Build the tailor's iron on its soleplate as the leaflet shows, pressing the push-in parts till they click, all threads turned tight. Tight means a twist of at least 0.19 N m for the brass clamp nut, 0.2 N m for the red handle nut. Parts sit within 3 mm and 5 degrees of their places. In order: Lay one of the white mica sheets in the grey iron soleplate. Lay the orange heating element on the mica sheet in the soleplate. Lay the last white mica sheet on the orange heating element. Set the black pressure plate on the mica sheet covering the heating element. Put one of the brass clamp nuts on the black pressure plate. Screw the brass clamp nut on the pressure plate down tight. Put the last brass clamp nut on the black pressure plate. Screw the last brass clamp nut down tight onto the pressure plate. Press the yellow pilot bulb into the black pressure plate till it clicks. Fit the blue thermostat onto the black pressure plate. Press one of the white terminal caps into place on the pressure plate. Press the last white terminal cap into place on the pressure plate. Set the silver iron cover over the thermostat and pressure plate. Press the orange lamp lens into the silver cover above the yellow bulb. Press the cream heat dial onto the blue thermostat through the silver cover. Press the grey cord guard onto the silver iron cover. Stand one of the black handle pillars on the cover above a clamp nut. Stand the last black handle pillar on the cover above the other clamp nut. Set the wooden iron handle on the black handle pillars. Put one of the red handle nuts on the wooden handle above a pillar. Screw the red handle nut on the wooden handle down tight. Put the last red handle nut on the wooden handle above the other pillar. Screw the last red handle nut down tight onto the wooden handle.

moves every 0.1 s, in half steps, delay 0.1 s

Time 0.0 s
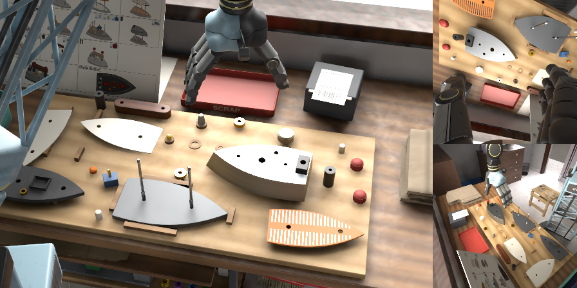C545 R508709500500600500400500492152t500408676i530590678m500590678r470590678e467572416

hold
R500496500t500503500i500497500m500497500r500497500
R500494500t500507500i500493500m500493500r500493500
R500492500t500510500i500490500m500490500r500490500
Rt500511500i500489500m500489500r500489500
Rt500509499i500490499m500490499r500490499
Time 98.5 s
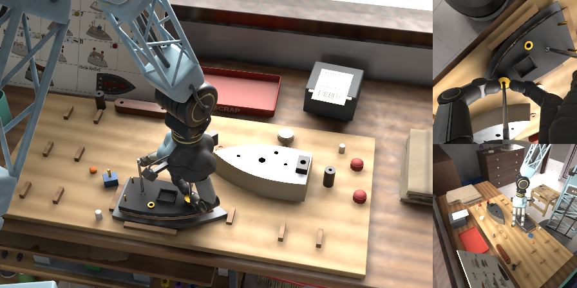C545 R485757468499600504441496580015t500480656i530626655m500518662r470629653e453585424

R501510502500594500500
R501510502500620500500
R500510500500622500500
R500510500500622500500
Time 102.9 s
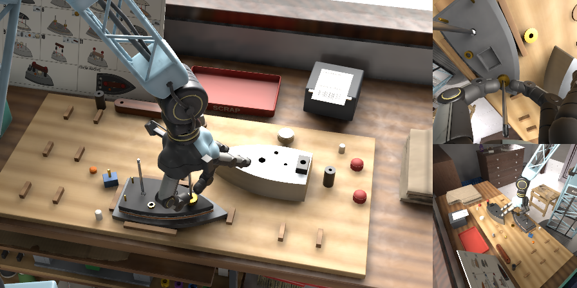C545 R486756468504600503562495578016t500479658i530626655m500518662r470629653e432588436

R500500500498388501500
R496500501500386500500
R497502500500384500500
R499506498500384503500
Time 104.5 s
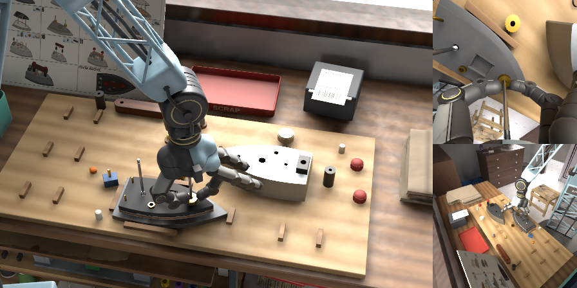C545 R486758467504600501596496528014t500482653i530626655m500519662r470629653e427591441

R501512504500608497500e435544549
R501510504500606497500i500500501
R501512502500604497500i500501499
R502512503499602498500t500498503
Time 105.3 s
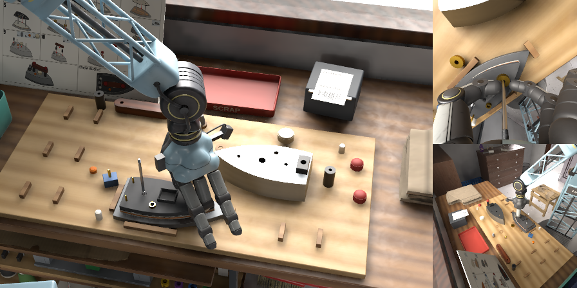C545 R485757467501600496545496411013t500482653i530622659m500519662r470629653e406605455

hold
Ri500503497
R501500502502502499500i500503497
hold
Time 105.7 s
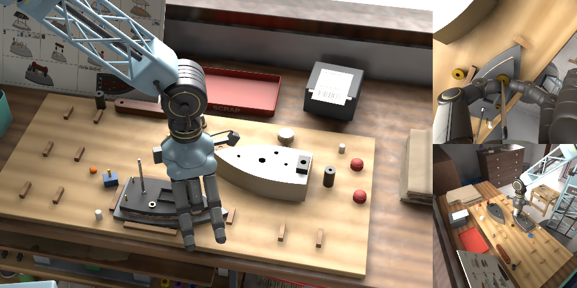C545 R485757467501600495525495403014t500481655i530621660m500518662r470629653e402608457

R501500502500502500500i500503497
Ri500503497
Ri500503497
Rt500498503i500505496m500500498r500496504
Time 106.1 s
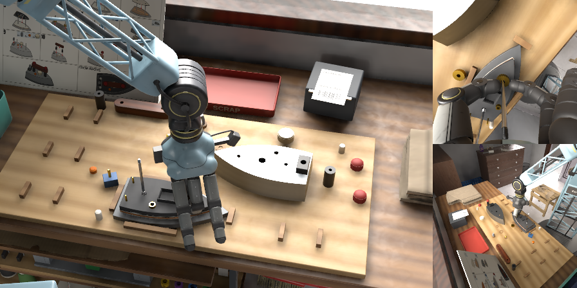C545 R485757467501600496524496403014t500481655i530620661m500518662r470629653e402608457

R500498500t500494503m500504498
Rt500489503m500508498
Rt500486503m500509499
R500500500t500487503m500506500
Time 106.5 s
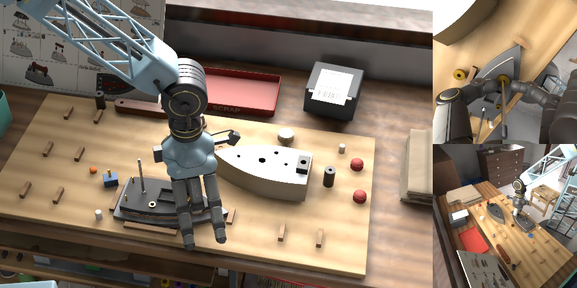C545 R485756467501600496524496403024t500476657i530625657m500523660r470625657e402608457

hold
Rt500500499
Rt500504498
hold
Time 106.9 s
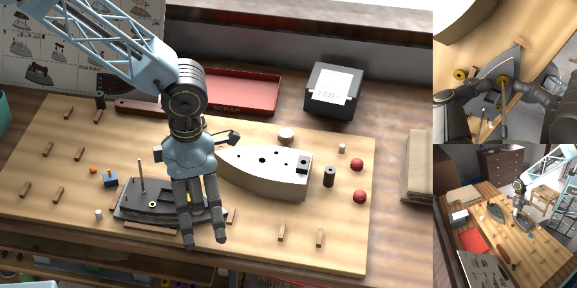C545 R485756467501600496524496403037t500467659i530625657m500527660r470625657e401608457

R501504502497500500500
R502508503494500499500
R502512503494500499500
R501514502496500498500
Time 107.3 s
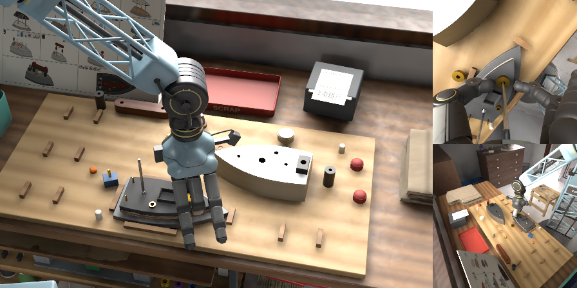C545 R486757467501600493524493403033t500470658i530625657m500527660r470625657e401610458

hold
hold
hold
R500500500
hold
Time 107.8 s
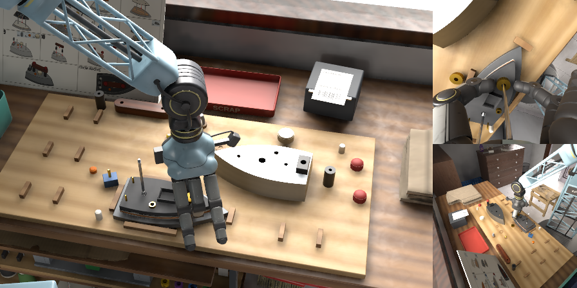C545 R486759467502600492524492403033t500470658i530625657m500527660r470625657e400612460

Rt500502500m500497500
Rt500504500m500495500
hold
Rt500504500m500495500
Rt500503500m500495500
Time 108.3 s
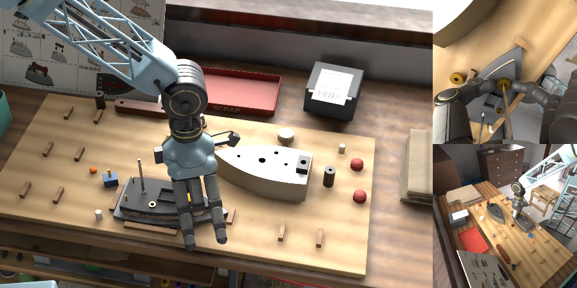C545 R486759467502600492524492403026t500473658i530625657m500522660r470625657e400612460

Rt500498500m500495500
Rt500499500m500499500
Rt500506497i500497502m500490495r500498502
Rt500515493i500494505m500479487r500495504
Rt500520489i500493506m500471480r500491507
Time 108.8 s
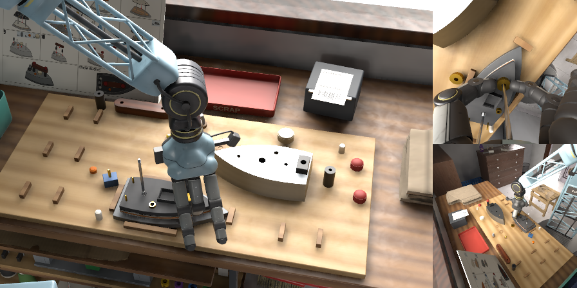C545 R486759467502600492524492403021t500474657i530623658m500518660r470624658e400612460

Ri500492506r500492507
Rt500520490i500492506m500471482r500492506
Rt500519490i500492506m500470481r500492506
Ri500492505r500492505
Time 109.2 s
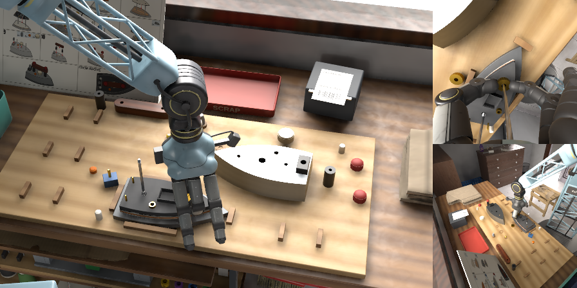C545 R486759467502600492524492403018t500476657i530614665m500518659r470614666e400612460

Ri500492505r500492505
Ri500492505r500492505
R500502500501506502500i500492505r500492505
R500504500501514502500i500492505r500493504
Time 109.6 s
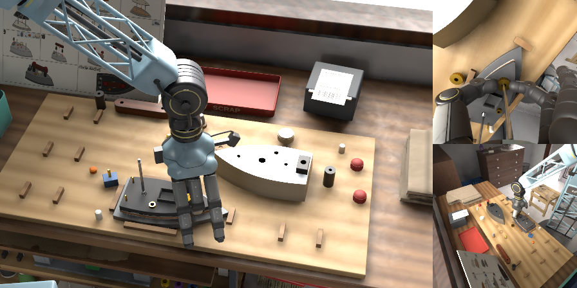C545 R486759467502600492523492403018t500477657i530605671m500518659r470605672e400612460

R499504498500526500500
R499504498500534500500e488520511
R500502500502546499500
R498502501502552499500
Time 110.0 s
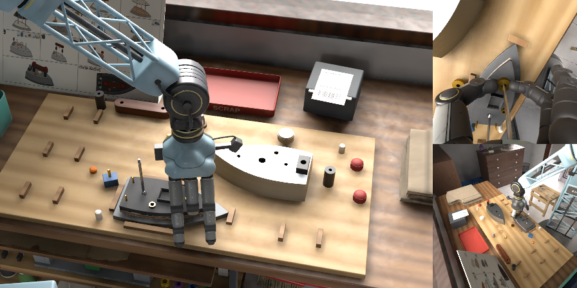C545 R485759467500600492505492400018t500477657i530598675m500518659r470599675e399614461

R498502501500552500500
R498504501501546502500i500499500r500498500
R500504500501536502500
R500502500500526500500
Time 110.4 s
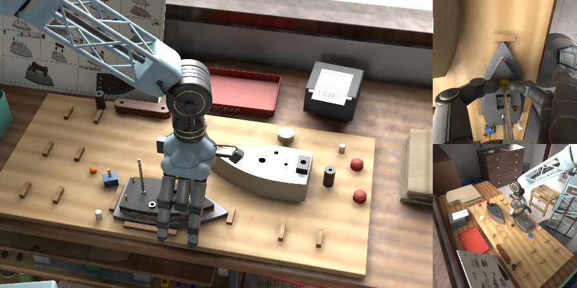C545 R485759467498600493472492404018t500477657i530597675m500518659r470598675e397618463

R500504500500516500500i500498501r500497501
hold
hold
R498504501502510499500
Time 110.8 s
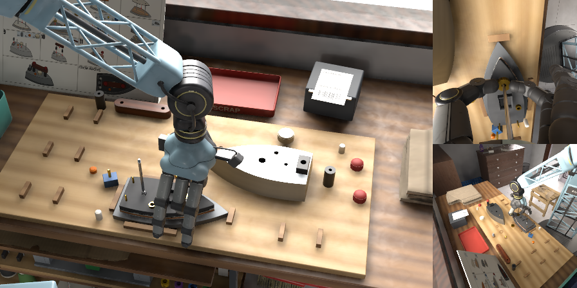C545 R485759467497600493464492407018t500477657i530596676m500518659r470595676e397619464

R498504501502518499500e492512506
R498504501500530500500
R500504503500536500500
R500504503500536500500
